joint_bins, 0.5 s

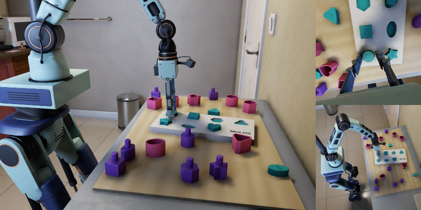R joints -14 28 -4 121 2 27 6, 454 72 913, 8 0 -100, 4 -100 1, 52. Torso joints 399. Base. Camera 592 -857 1251, -19 93 -33, 98 20 -1

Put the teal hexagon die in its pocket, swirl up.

129 119 131 127 128 138 124 95 128 128 128 128
